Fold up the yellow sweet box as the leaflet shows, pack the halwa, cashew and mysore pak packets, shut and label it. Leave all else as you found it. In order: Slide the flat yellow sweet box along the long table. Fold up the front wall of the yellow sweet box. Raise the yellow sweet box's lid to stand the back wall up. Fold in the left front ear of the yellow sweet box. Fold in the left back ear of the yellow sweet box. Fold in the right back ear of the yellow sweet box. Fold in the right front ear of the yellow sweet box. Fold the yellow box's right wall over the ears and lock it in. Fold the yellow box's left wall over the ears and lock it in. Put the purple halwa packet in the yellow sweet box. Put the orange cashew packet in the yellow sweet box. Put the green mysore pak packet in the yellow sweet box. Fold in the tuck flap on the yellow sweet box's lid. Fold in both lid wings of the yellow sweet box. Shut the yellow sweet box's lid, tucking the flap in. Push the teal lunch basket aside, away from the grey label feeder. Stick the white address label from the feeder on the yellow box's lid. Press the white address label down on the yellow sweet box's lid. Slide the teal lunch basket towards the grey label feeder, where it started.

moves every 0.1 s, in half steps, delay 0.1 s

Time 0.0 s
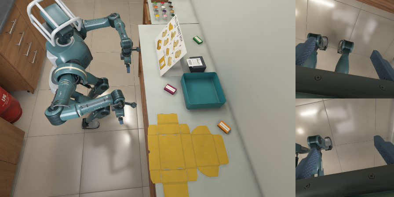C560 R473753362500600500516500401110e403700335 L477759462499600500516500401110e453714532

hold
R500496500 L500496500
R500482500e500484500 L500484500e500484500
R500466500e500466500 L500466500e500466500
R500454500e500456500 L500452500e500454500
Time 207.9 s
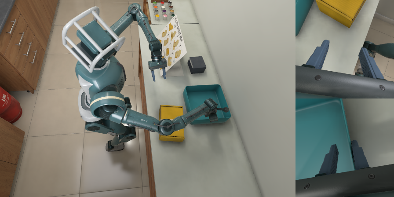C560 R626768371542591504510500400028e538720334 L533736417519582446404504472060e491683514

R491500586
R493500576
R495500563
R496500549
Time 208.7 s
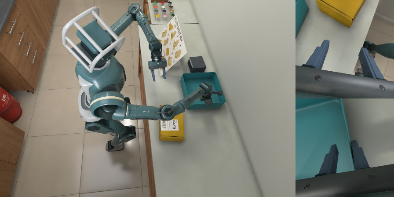C560 R623768395542591504510500400028e539719350 L533736417519582446404504472060e491683514

hold
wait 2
R500502497
hold
R500502500
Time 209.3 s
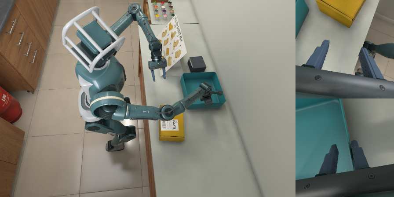C560 R623768395542591504510500400028e539720350 L533736417519582446404504472060e491683514

hold
hold
R499450493500500500540e505474485
R495402483500500500540e508450466
R484388461500500500537e504454441
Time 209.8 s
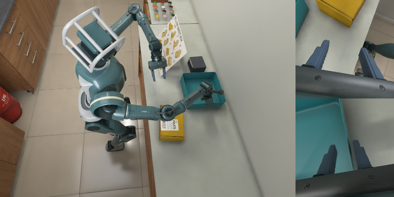C560 R623758393542591504510500400042e540714347 L533736417519582446404504472060e491683514

R469406442500500500500
R461416425
R455422419
R453436414
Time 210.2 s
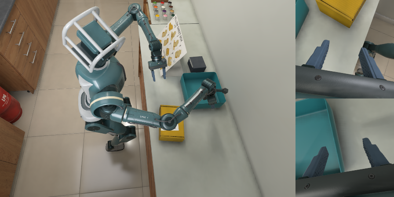C560 R615739379543590504510500400070e538709328 L533736417519582446404504472060e491683514

R453450405
R452464395
R451476391e452496404
R450482389e447492408
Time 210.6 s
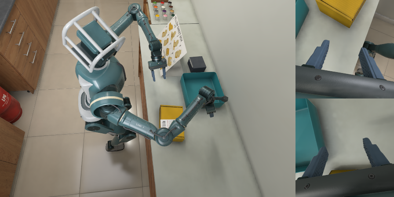C560 R605730357543590504510499400070e530708308 L533736417519582446404504472060e491683514

R451482388
R453482390501500501500
R455480398
R471488437
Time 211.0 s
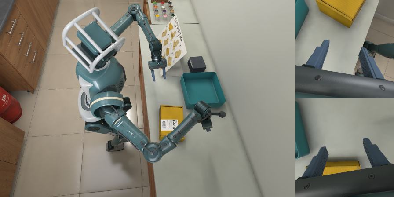C560 R595726334543590504510500400070e517708291 L533736417519582446404504472060e491683514

R491496478
hold
R501502501
hold
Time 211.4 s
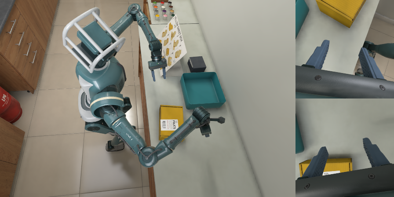C560 R593726331542591504510500401070e515707289 L533736417519582446404504472060e491683514

hold
hold
hold
hold
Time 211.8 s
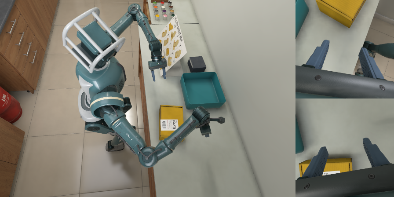C560 R593726331542591504510500400070e515707289 L533736417519582446404504472060e491683514

hold
hold
hold
hold
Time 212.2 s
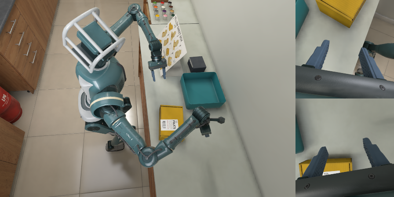C560 R593726331542591504510500400070e515707289 L533736417519582446404504472060e491683514

done
